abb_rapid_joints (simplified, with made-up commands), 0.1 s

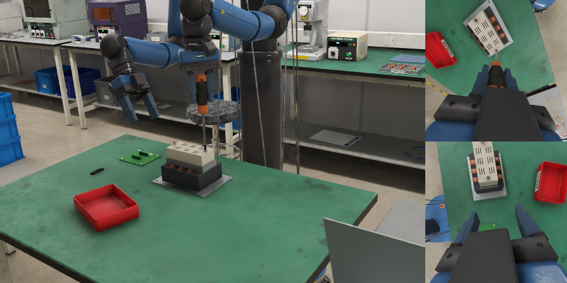R joints 19 5 103 32 -96 -82, 514 -235 163, 32 46 -83, 92 -37 15, 76. L joints -27 40 71 -1 -110 -130, 594 -37 245, 2 1 -100, -40 92 1, 31. Torso joints 830. Base. Camera 1668 281 560, -90 -25 -36, -25 97 -5
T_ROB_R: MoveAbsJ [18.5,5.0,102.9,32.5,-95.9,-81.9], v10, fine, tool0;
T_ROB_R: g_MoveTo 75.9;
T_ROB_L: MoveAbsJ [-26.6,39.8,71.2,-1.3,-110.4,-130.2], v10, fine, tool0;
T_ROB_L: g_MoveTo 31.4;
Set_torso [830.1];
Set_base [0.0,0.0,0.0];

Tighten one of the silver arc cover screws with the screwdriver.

T_ROB_L: MoveAbsJ [-26.4,39.5,71.7,-0.9,-110.2,-155.2], v20, fine, tool0;
T_ROB_L: g_MoveTo 0.3;
Set_base [0.1,0.0,0.0];
